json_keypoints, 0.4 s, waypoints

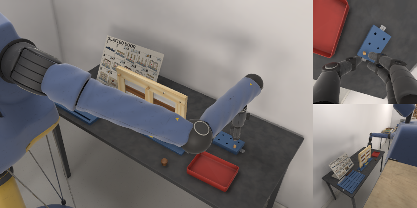R 776 -688 105, 11 1 -99, 90 43 10, 16, tips 0 -21 177, 15 18 178, -15 18 178. Base. Camera -453 -1115 1331, 62 46 -64, 60 -80 0
{"arm": {"points": [762.7, -690.0, 224.7, 759.3, -696.3, 103.5, 791.9, -680.7, 107.3], "thumb": [0.0, -20.6, 176.8], "index": [15.2, 18.2, 177.8], "middle": [-15.2, 18.5, 177.7]}, "base": [0.0, 0.0, 0.000]}

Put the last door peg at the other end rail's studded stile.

{"arm": {"points": [792.8, -701.7, 189.4, 777.1, -711.8, 69.4, 808.5, -693.4, 69.3], "thumb": [0.0, -20.4, 176.7], "index": [15.2, 17.5, 177.8], "middle": [-15.2, 17.6, 177.6]}, "base": [0.0, 0.1, 0.000]}
